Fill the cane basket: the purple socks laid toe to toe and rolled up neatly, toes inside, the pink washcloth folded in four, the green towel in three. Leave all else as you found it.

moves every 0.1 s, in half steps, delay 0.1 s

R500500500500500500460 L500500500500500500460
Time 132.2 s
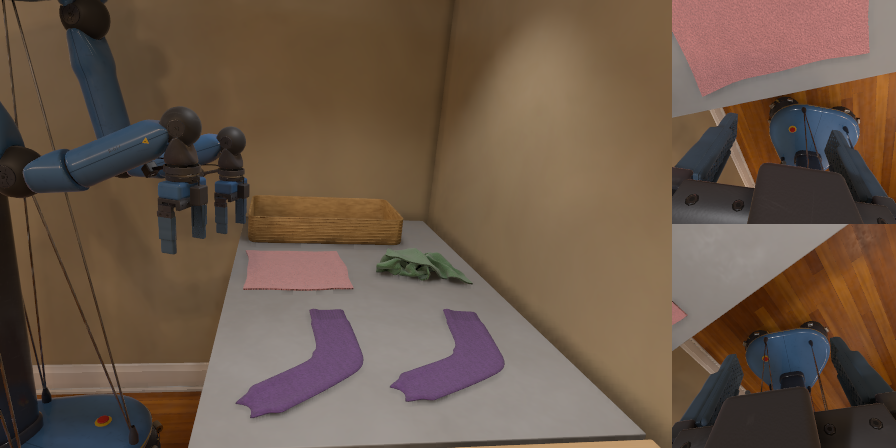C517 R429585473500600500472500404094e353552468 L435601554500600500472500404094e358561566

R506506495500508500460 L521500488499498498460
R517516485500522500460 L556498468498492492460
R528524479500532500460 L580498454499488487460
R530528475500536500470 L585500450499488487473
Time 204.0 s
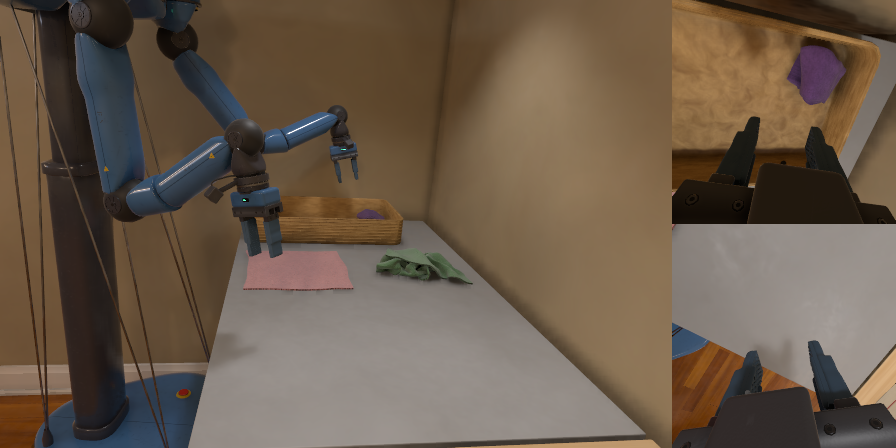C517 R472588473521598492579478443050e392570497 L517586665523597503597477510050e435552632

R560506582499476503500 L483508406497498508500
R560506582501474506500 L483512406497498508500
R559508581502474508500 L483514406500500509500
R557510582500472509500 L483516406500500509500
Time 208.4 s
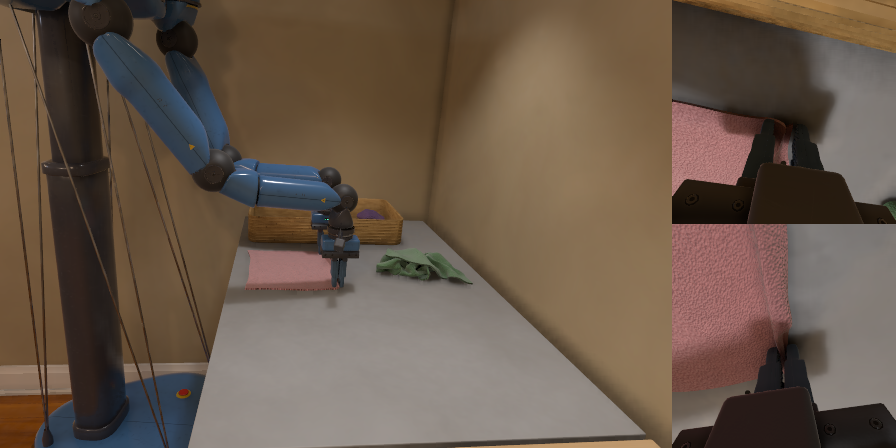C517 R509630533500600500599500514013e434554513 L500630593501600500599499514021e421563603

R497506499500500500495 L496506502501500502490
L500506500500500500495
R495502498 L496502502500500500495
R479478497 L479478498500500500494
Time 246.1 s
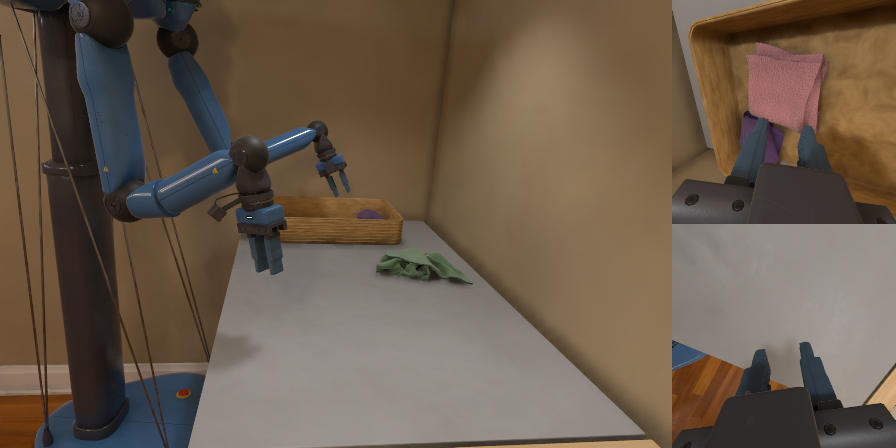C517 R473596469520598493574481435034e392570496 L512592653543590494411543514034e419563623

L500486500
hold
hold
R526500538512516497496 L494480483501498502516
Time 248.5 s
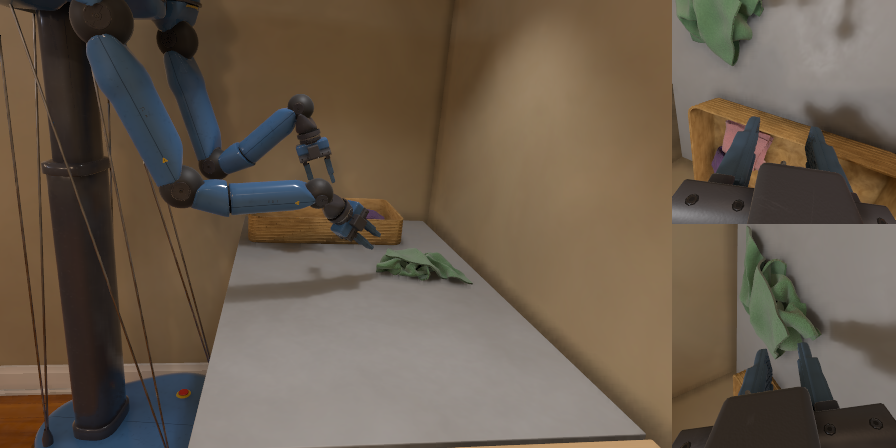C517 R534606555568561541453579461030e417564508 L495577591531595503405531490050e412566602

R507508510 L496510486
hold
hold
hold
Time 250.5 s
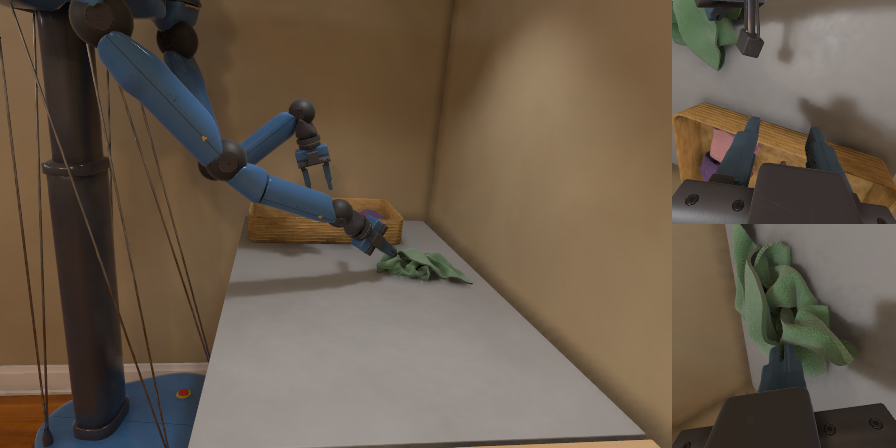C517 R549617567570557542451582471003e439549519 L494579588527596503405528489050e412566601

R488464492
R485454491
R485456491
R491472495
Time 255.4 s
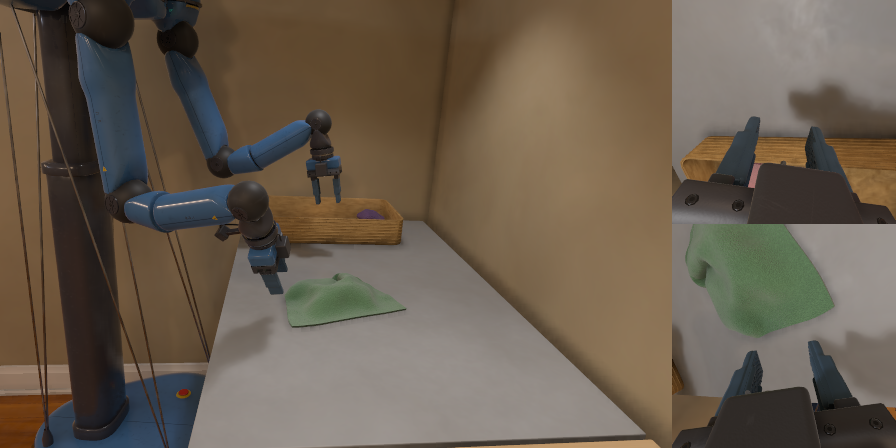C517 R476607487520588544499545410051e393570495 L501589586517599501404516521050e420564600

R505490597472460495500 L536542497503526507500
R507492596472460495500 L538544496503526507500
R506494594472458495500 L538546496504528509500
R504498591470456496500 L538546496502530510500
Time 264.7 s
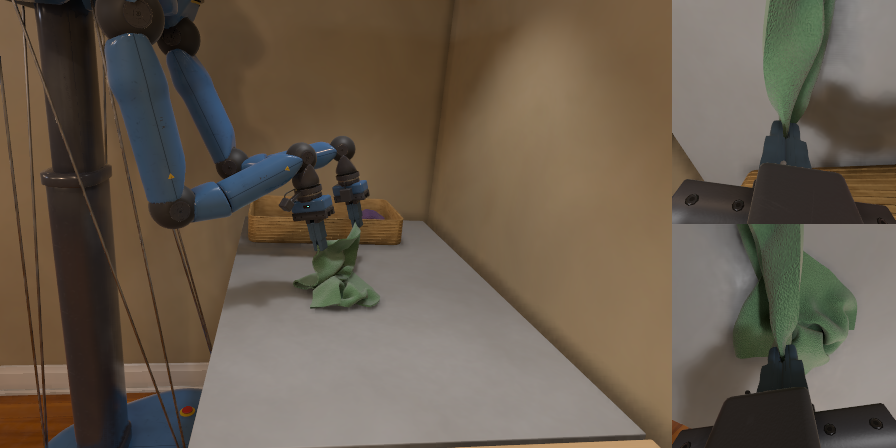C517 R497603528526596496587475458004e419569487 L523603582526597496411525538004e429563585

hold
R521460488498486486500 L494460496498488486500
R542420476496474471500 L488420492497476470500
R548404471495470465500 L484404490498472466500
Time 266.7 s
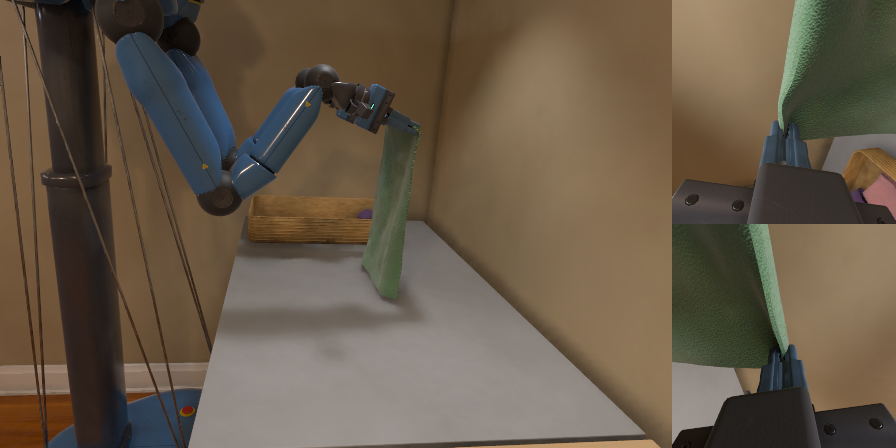C517 R549523516593536511536407504004e444561491 L539523580593536511464593496004e432562580

hold
hold
L496498500
hold
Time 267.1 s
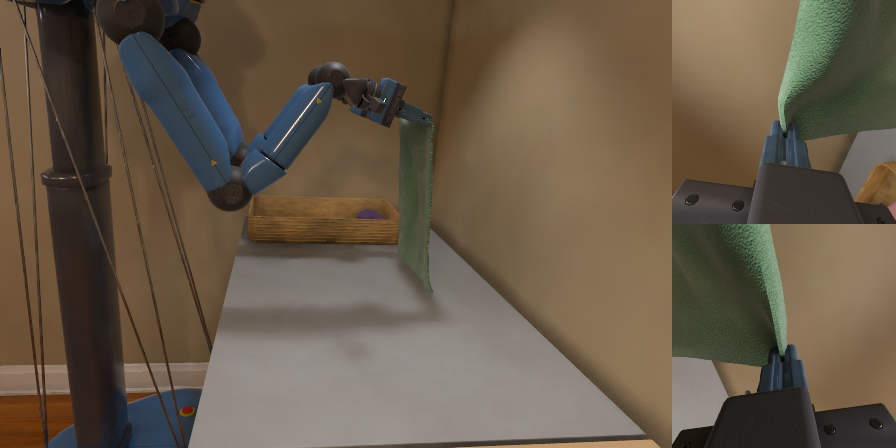C517 R554519518594531511531405504004e447559492 L546519581594531511469595496004e437559580

R500498500
hold
L500500500499500498500
hold
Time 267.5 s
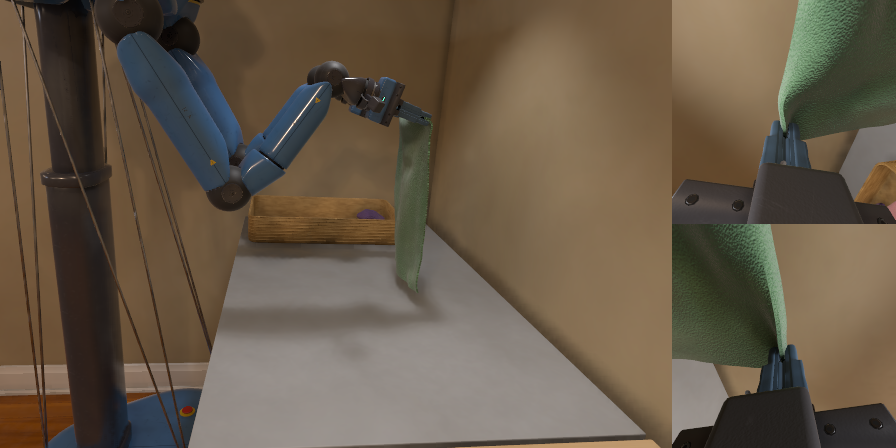C517 R554519517594531511531405504004e447559492 L546519581594531511469595496004e437559580

R497498499501500497500
hold
hold
hold
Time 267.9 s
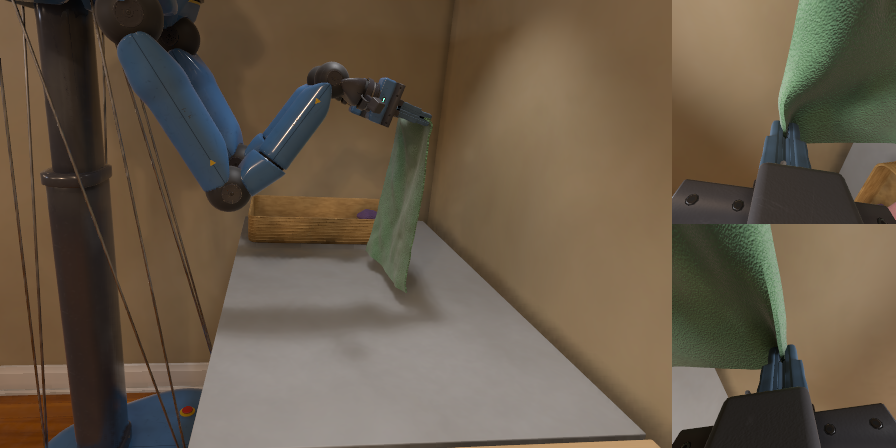C517 R554519517594531512531405504004e447560492 L546519581594531511469595496004e436559580

hold
hold
hold
hold
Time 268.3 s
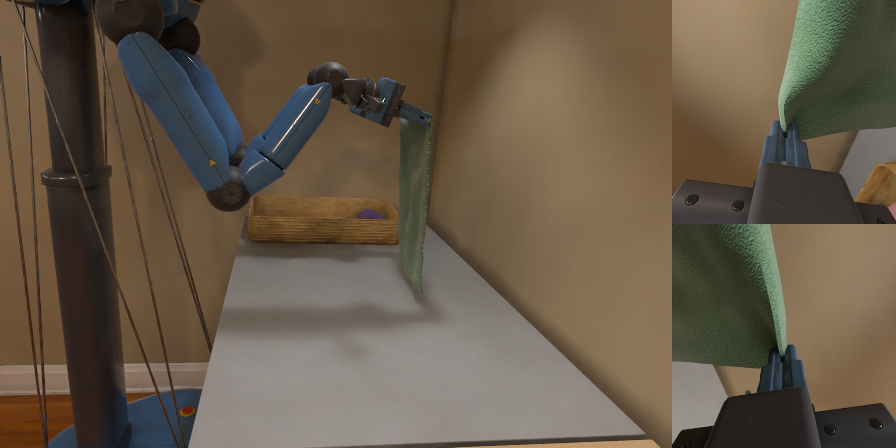C517 R554519517594531512531405504004e447560492 L546519581594531511469595496004e436559580

hold
hold
hold
hold
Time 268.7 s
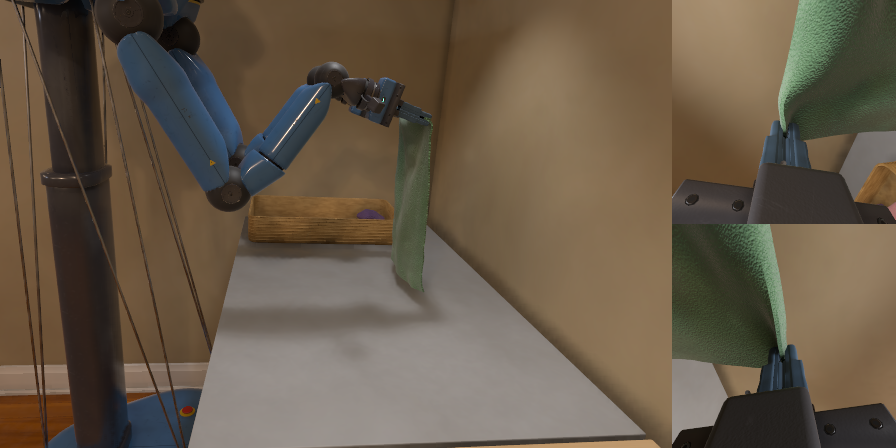C517 R554519517594531512530405504004e447560492 L546519581594531511469595496004e436559580

hold
hold
hold
hold
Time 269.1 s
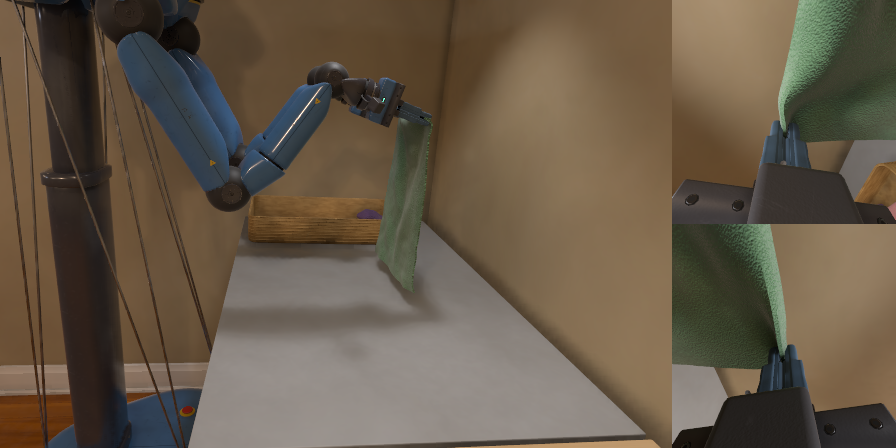C517 R554519517594531512531405504004e447560492 L546519581594531511469595496004e436559580

hold
hold
hold
hold
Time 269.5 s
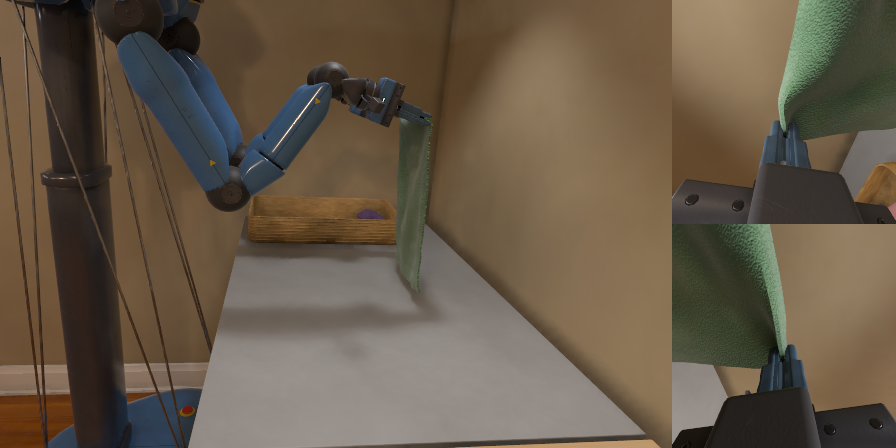C517 R554519517594531512530405504004e447560492 L546519581594531511469595496004e436559580

hold
hold
hold
hold
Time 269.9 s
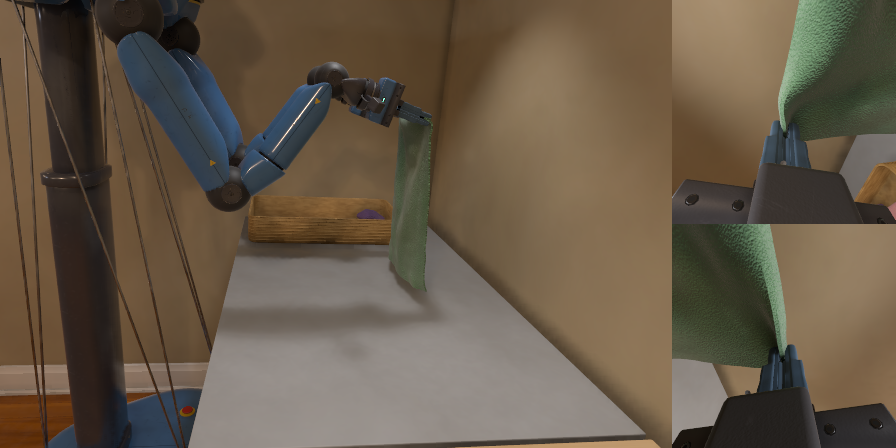C517 R554519517594531512530405504004e447560492 L546519581594531511469595496004e436559580

hold
hold
hold
hold
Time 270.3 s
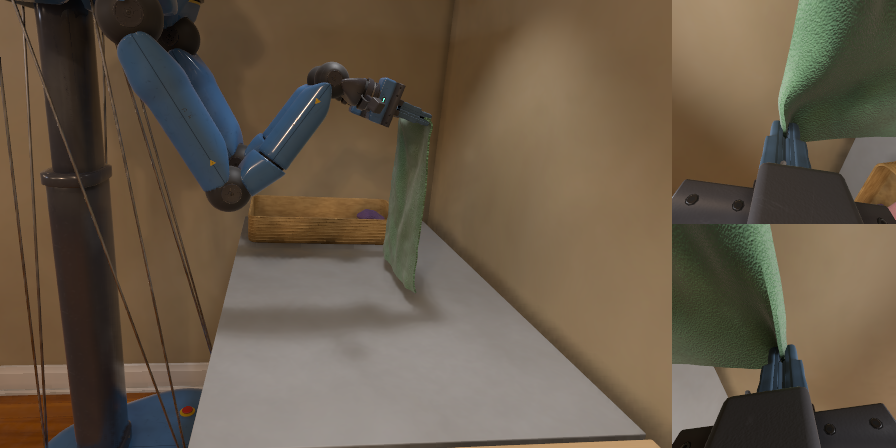C517 R554519517594531512531405504004e447560492 L546519581594531511469595496004e436559580

hold
hold
hold
hold
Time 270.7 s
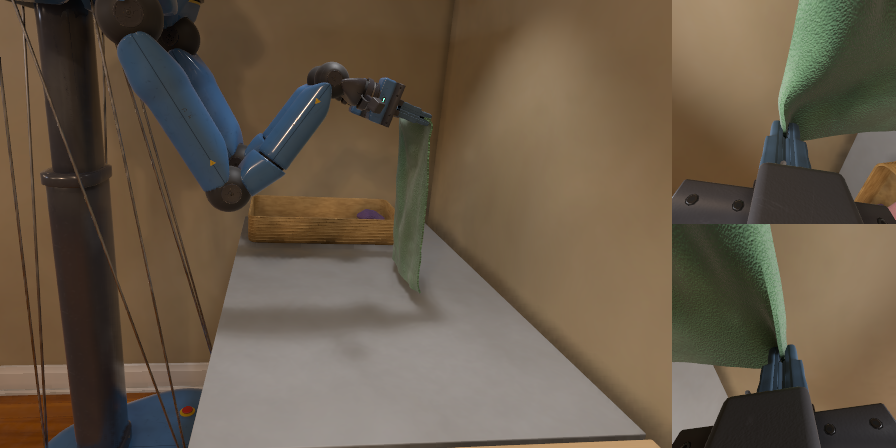C517 R554519517594531512531405504004e447560492 L546519581594531511469595496004e436559580

hold
hold
hold
hold
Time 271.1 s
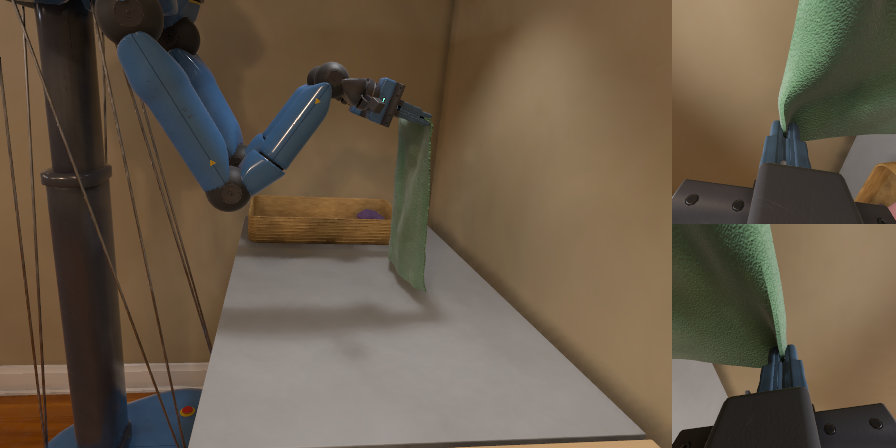C517 R554519517594531512531405504004e447560492 L546519581594531511469595496004e436559580

hold
hold
hold
hold
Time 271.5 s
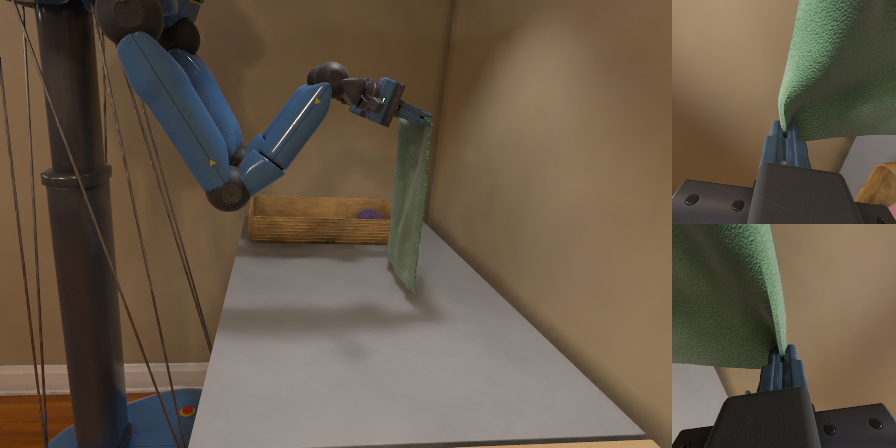C517 R554519517594531512531405504004e447560492 L546519581594531511469595496004e436559580

hold
hold
hold
hold
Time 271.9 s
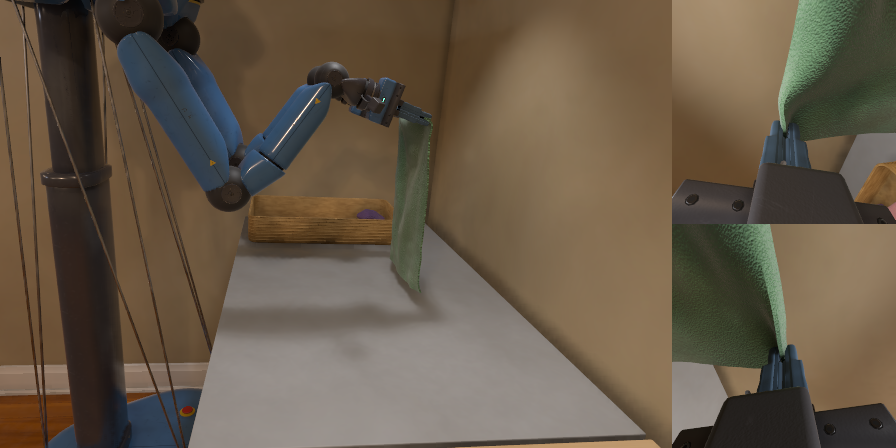C517 R554519517594531512531405504004e447560492 L546519581594531511469595496004e436559580

hold
hold
hold
hold
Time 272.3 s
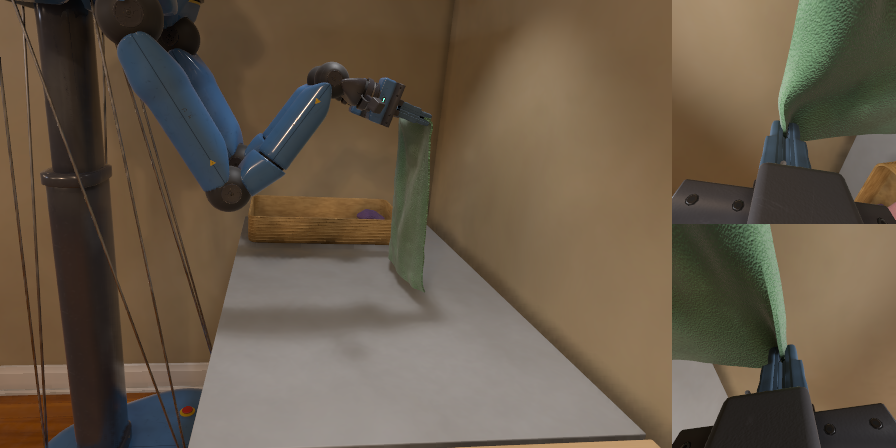C517 R554519517594531512531405504004e447560492 L546519581594531511469595496004e436559580

R463526497499500503500 L465526496501500502500
R429552493498500505500 L430552492500500504500
R407552490500500504500 L410554491500500504500
R402542488500500504500 L402544488500500504500
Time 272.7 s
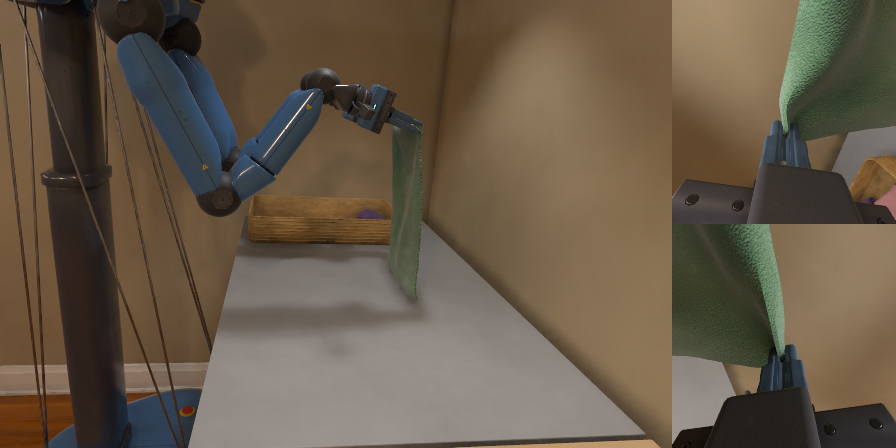C517 R547525517594533511533406504004e439563490 L539525580594533511467594496004e428563580

R402542488499500507500 L404542487499500507500
R406544488499502507500 L409546489499500507500
R414554489499502512500 L414556491499500512500
R419566491499500516500 L418566489499500516500
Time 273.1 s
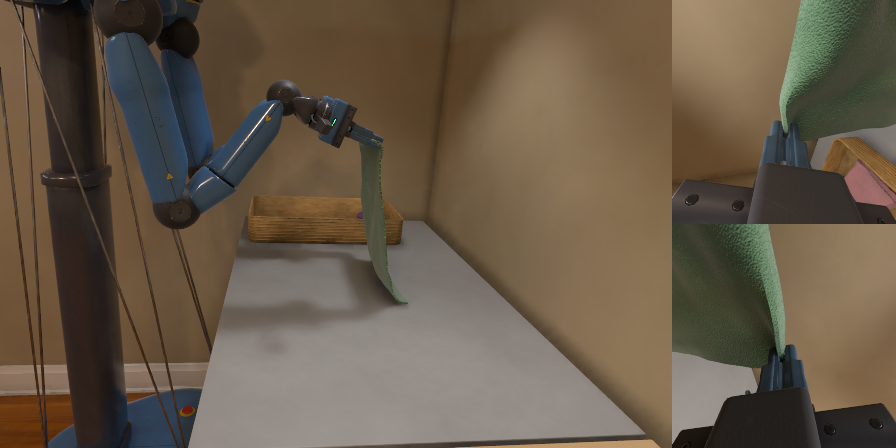C517 R525535514592537511537407504004e420569484 L518535578592537511463593495004e408569582

R422572492499500516500 L421572490497500517500
R423576491497500517500 L425576490499500516500
R425580490498500519500 L428580491499500518500
R430582491498500519500 L428580491498500519500
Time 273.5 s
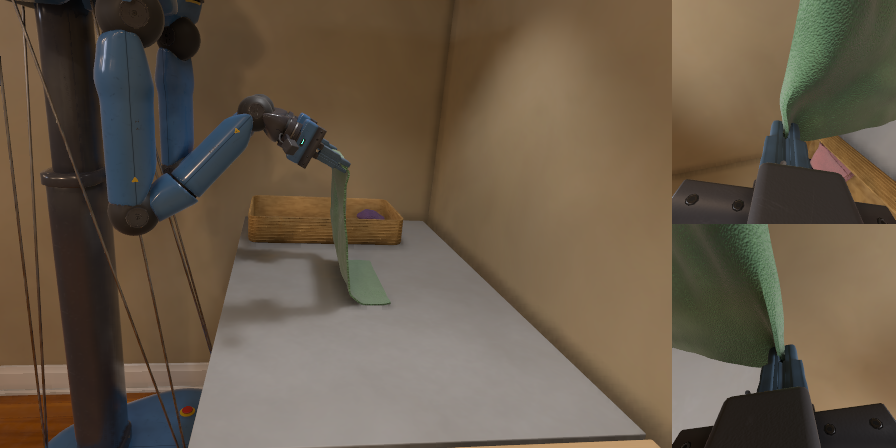C517 R508550512587548510547412506004e401570475 L501550576587547510453588494004e387570586

R428580491497500523500 L428580491497500523500
R426580492497500528500 L428582491495500528500
R423580491496500535500 L425582490495500533500
R423582491496498539500 L421582490495500537500
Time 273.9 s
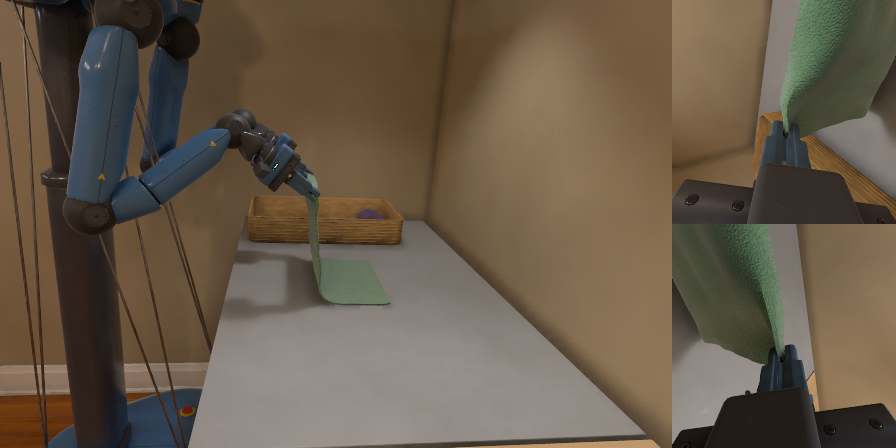C517 R491568510578561509561421507004e386567464 L484568574579561509439579493004e371567593

R422582492496498539500 L421582490494500540500
R421582490494500540500 L422582492495500542500
R421580490494500540500 L422582489495500542500
R426574492495500537500 L427574490495500537500
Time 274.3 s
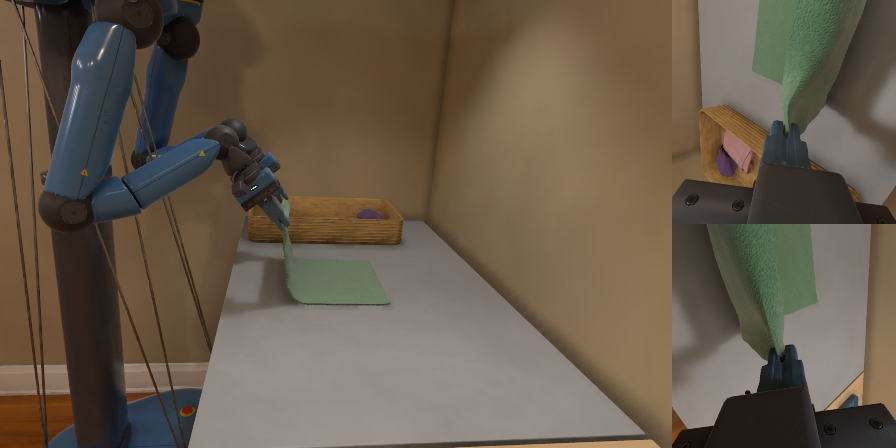C517 R476583508561579507578439510004e380564458 L469584572561579507422562490004e364565598

R454546495498500525500 L454546495497500523500
hold
hold
hold
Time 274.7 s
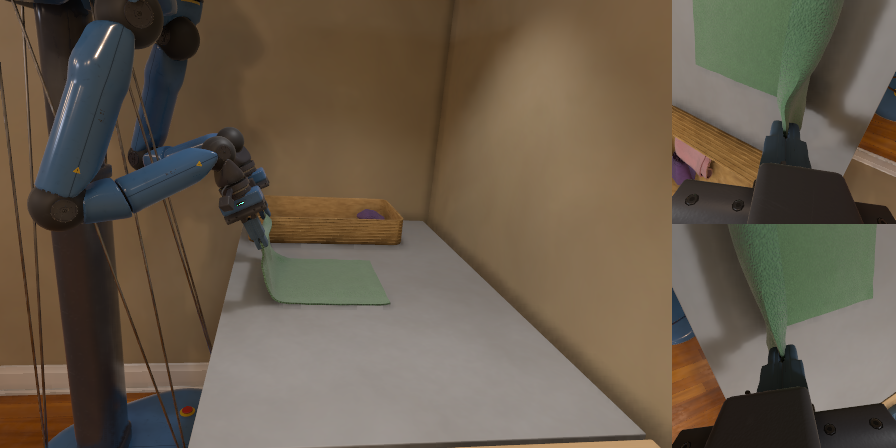C517 R464596507543590505590457511004e378563456 L457597570543590505411543489004e361563599

hold
L500498500499500503500
hold
hold
